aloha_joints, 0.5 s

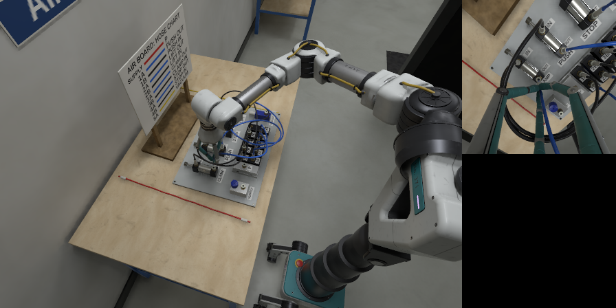R joints 76 43 -87 105 78 -86 -129, 572 -179 980, 0 1 -100, -98 -18 0, 2, tips 0 -5 199, 8 0 199, -8 6 201. Torso joints 491. Base. Camera 330 331 1841, 18 -53 -83, -95 -31 -1
[1.321, 0.752, -1.524, 1.825, 1.358, -1.493, -2.247, 0.01, 0.000, -0.005, 0.199, 0.008, 0.000, 0.199, -0.008, 0.006, 0.201, 0.491, 0.000, 0.000, 0.000]

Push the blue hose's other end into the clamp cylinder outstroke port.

[1.297, 0.745, -1.534, 1.804, 1.336, -1.469, -2.257, 0.00, 0.000, 0.000, 0.198, -0.001, 0.000, 0.197, 0.001, -0.001, 0.197, 0.491, 0.000, 0.000, 0.000]
